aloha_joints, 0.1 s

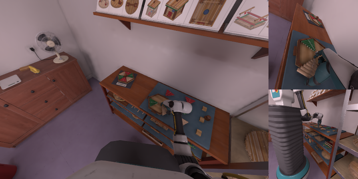R joints 9 6 93 25 -70 -32, 480 -213 850, 0 0 -100, 86 51 0, 57, tips 15 -2 124, 15 96 125, 6 44 67, -10 41 59, -22 40 54. Torso joints 460. Base. Camera 68 6 1559, 65 8 -76, 12 -99 0
[0.153, 0.110, 1.629, 0.443, -1.221, -0.556, 0.59, 0.015, -0.002, 0.124, 0.015, 0.096, 0.125, 0.006, 0.044, 0.067, -0.010, 0.041, 0.059, -0.022, 0.040, 0.054, 0.460, 0.000, 0.000, 0.000]

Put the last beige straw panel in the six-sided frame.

[0.133, 0.123, 1.651, 0.497, -1.147, -0.562, 0.60, 0.015, -0.002, 0.124, 0.015, 0.095, 0.125, 0.006, 0.044, 0.073, -0.010, 0.040, 0.064, -0.021, 0.040, 0.057, 0.460, 0.000, 0.000, 0.000]
